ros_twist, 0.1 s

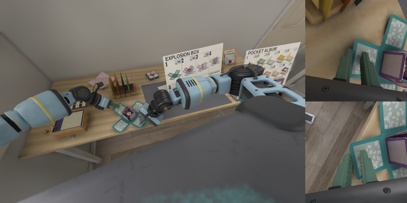R 393 -69 849, 9 45 -89, 77 54 34, 16. L 570 48 849, 5 -58 -82, -78 -53 33, 16. Base. Head -22 53. Camera 151 -27 1366, 56 -22 -79, -37 -93 0

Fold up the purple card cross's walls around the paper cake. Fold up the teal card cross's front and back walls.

right_twist: {linear: {x: 0.024, y: 0.017, z: 0.063}, angular: {x: 0.10, y: -0.17, z: 0.00}}
right_gripper: {position: 0.016}
left_twist: {linear: {x: -0.020, y: -0.016, z: 0.065}, angular: {x: -0.15, y: 0.19, z: 0.01}}
left_gripper: {position: 0.016}
cmd_vel: {linear: {x: 0.000, y: 0.000}, angular: {z: 0.00}}
head: {pan: 0.00, tilt: 0.00}
